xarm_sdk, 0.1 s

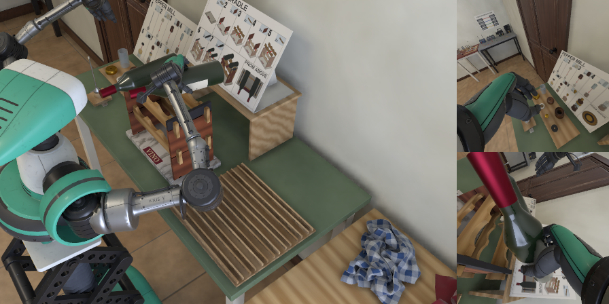R 499 38 1222, 60 6 -80, 16 97 20, 68, tips 17 9 125, 21 92 127, 4 91 125, -12 90 122, -27 91 109. L 490 515 1237, 40 2 -91, -13 -99 -8, 20, tips 15 -29 124, 21 -65 126, 4 -64 125, -13 -65 122, -27 -67 110. Base. Camera -84 -983 2087, 42 57 -71, 80 -60 0
right.set_servo_cartesian([498.9, 38.3, 1222.2, 166.1, 34.9, 162.4])
right.set_gripper_position(599)
right.move_thumb(16.6, 8.8, 124.8)
right.move_index(21.5, 91.8, 126.8)
right.move_middle(4.4, 91.0, 125.5)
right.move_ring(-12.1, 89.6, 121.8)
right.move_little(-27.2, 91.1, 108.5)
left.set_servo_cartesian([489.8, 514.7, 1237.3, -174.7, -23.3, -9.6])
left.set_gripper_position(180)
left.move_thumb(14.7, -29.1, 124.4)
left.move_index(21.0, -64.7, 125.7)
left.move_middle(3.6, -64.2, 125.2)
left.move_ring(-12.9, -64.6, 121.8)
left.move_little(-27.2, -66.9, 109.6)
base.move(0.0, 0.0, 0.0)

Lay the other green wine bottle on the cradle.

right.set_servo_cartesian([484.8, 53.2, 1222.6, 173.5, 38.2, 172.5])
right.set_gripper_position(462)
right.move_thumb(12.7, 41.7, 118.7)
right.move_index(21.6, 84.3, 127.7)
right.move_middle(4.0, 80.6, 124.3)
right.move_ring(-12.8, 84.4, 121.7)
right.move_little(-27.1, 91.2, 108.8)
left.set_servo_cartesian([488.6, 514.6, 1237.9, -174.7, -23.4, -9.6])
left.set_gripper_position(181)
left.move_thumb(14.6, -29.3, 124.4)
left.move_middle(3.7, -63.6, 125.2)
left.move_ring(-12.9, -64.2, 121.8)
left.move_little(-27.2, -66.2, 109.6)
